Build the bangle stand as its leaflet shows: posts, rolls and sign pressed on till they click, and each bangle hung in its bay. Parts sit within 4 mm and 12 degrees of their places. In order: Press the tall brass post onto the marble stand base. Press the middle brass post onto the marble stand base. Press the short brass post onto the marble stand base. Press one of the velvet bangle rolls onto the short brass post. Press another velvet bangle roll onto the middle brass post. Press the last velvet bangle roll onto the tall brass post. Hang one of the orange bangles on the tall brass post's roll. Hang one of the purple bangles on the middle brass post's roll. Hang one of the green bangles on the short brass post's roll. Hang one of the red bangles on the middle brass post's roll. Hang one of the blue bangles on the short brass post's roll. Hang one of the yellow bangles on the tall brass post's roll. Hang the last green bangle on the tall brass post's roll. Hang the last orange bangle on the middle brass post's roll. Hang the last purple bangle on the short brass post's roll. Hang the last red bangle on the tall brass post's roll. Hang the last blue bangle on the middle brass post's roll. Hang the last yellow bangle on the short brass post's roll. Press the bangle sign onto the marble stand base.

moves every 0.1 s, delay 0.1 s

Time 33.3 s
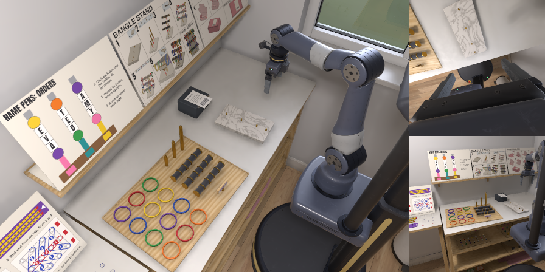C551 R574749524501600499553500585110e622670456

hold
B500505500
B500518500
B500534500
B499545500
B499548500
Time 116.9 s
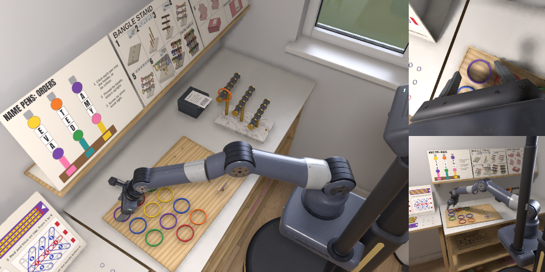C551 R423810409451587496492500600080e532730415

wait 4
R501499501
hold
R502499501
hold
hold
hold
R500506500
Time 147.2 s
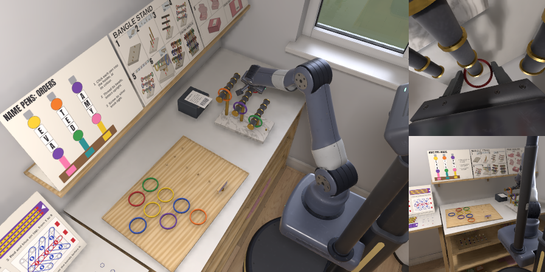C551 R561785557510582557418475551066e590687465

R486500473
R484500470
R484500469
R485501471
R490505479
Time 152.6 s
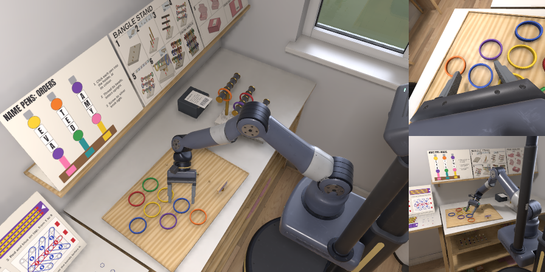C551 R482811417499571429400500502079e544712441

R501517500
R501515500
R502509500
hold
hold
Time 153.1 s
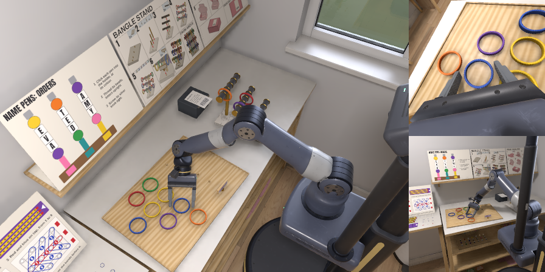C551 R483817417499570429400500502079e542716442

R501499501500500500481
hold
R501499500
hold
hold
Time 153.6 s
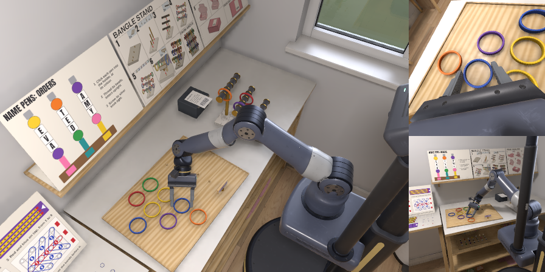C551 R483817417499570429400500502066e542717442

R501499500500500500491
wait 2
R502489501
R506478503500501498500
R517469510500505491500
R528466517499510483500
R538465525497514479500
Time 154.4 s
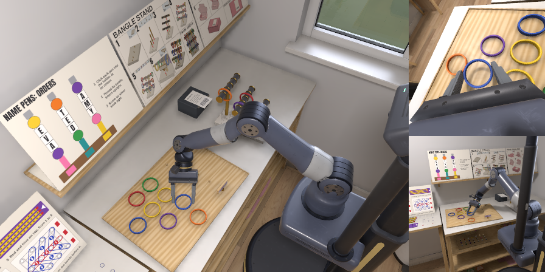C551 R485810419500571429400506506066e545711442

R544466531495516478500
R547470535493518479500
R547473537492520481500
R546476539491522484500
R545479541491523486500
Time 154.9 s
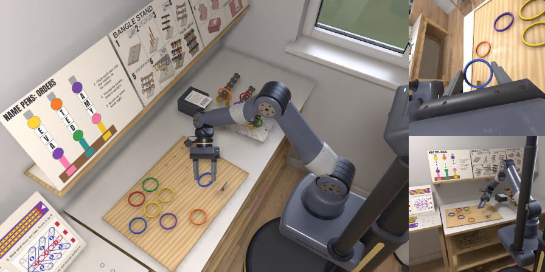C551 R508793436502563422416544533066e561697451

R545482543490523488500
R544484543490524490500
R543486544491525492500
R542488545491525494500
R542490547491525495500
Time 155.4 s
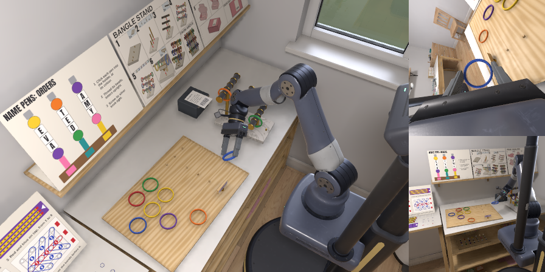C551 R531783459477550417448566554066e581690464

R541491547491526495500
R540492548492527496500
R541493549492527497500
R540495549491527498500
R539496551491527498500
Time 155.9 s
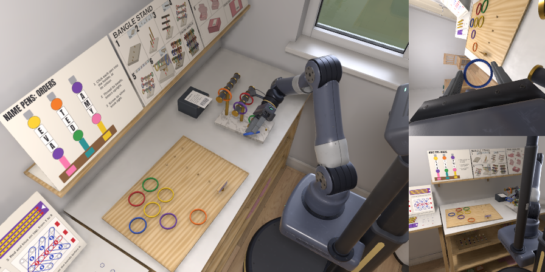C551 R553778485441540430483578560066e603689474

R539497552491527498500
R539498553491527498500
R537501555489526497500
R536503557488526496500
R533507558485525495500
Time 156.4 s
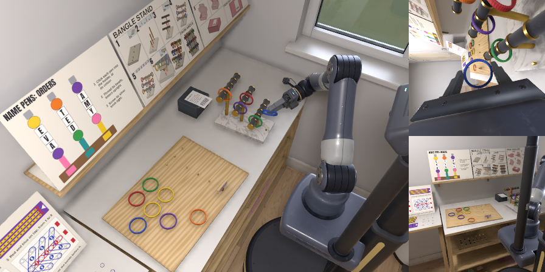C551 R574777513415533460514588544066e622693481

R528512558483523495500
R518519557479519494500
R506525551476513494500
R491530538476504496500
R480530524478498498500
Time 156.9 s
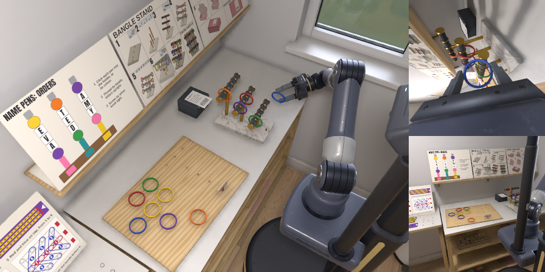C551 R587785544408534481534594502066e631708492

R477522509485496499500
R482513498491496499500
R490506495
hold
R499499499500500500500
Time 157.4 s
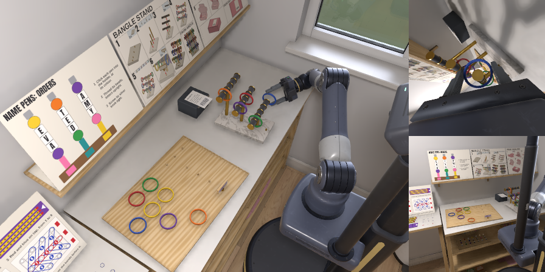C551 R579796549410530469537591480066e626724502

R499499499
hold
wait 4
R499499498
hold
R499500499
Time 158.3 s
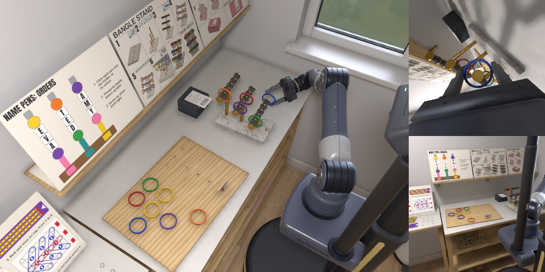C551 R578796549410530469537591480066e626724502

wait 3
R500499499
hold
hold
R496499492
R491499484
R487500476
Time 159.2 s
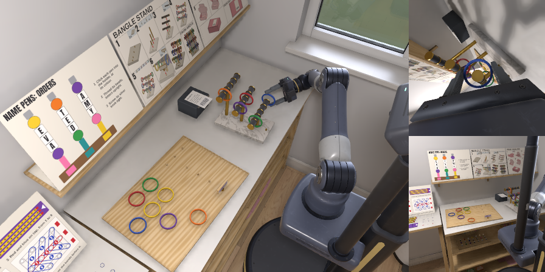C551 R577796548410530469537591480066e626723501

R485500471
R484500470
R485501473
R490504482
R495507491500500500510
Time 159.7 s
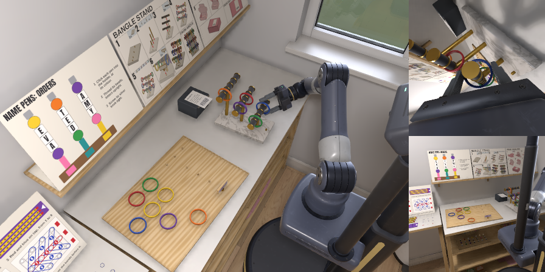C551 R569796534410530469537591480066e621714497

R499506497
hold
hold
hold
hold
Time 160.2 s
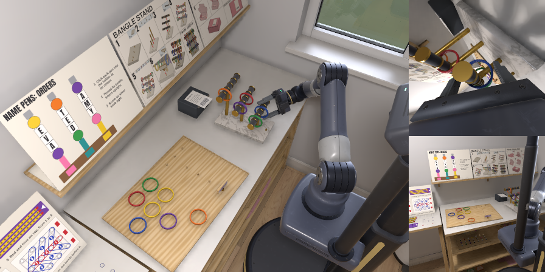C551 R568799532410530469537591480076e621714497

hold
R509496500500499501500
R517493498501499501500
R517492487504498503500
R511493472507496505500
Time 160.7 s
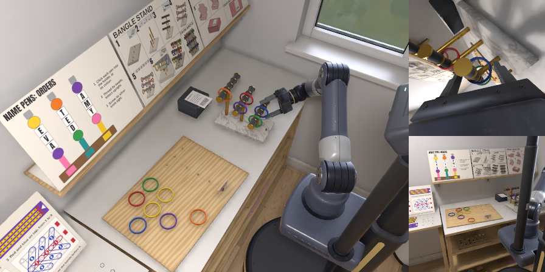C551 R572797532410529468537591480076e623714497

R503494455510494508500
R495494442512492510503
R489494436514489510500
R484494435515486510500
R477495437515484510500
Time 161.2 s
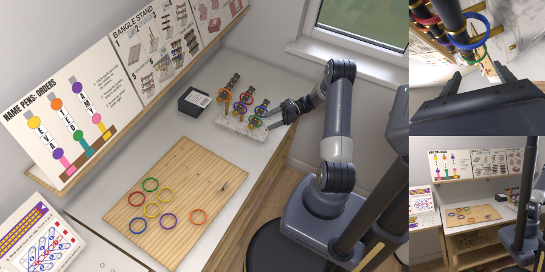C551 R572794507410523463523597503079e623705491

R472495440515482510500
R467496443515479509500
R463496445515478508500
R458497449516477507500
R455497455516477506500
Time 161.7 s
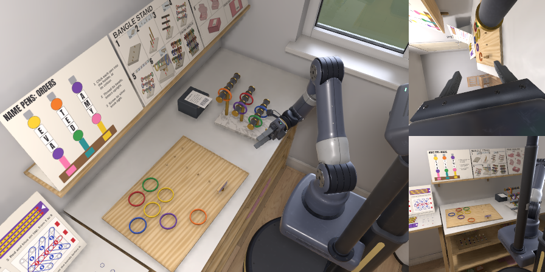C551 R554791472426522437496593537079e602697482

R451497459515476505500
R449498463515475504500
R448499467515475503500
R447500469515476503500
R446501470514476505500
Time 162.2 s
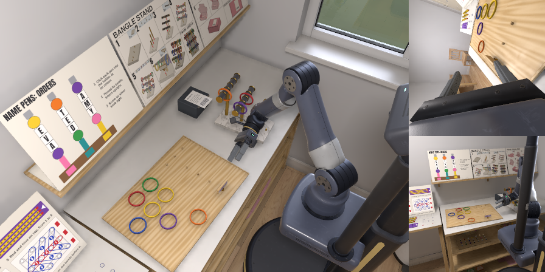C551 R530790454454536419471580553079e581694469

R445502471514476507500
R445504471514477508500
R446505471513477510500
R446507471512477512500
R446509472511478514500
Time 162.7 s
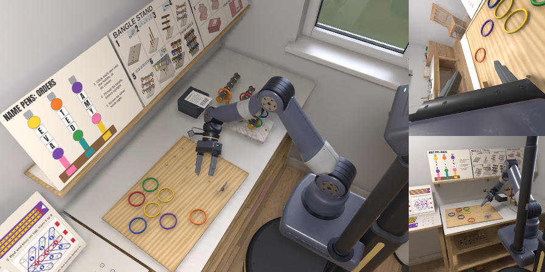C551 R501793438486554417437560550079e560700455

R445511471511479516500
R445513471510479518500
R446515471508479519500
R448517472506480520500
R454517474504483520500
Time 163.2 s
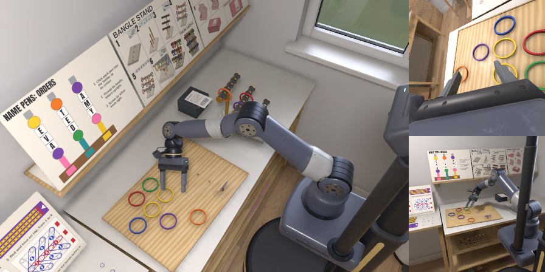C551 R472800422501568426407528525079e542718443

R461517478503485519500
R473516486501490514500
R485514492500495508500
R494508497
hold
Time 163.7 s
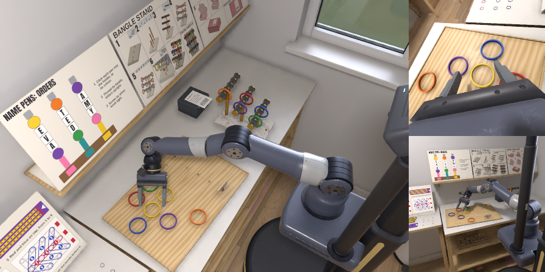C551 R454809412499571429400501502079e532738437

R500500501
hold
hold
hold
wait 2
R503498501
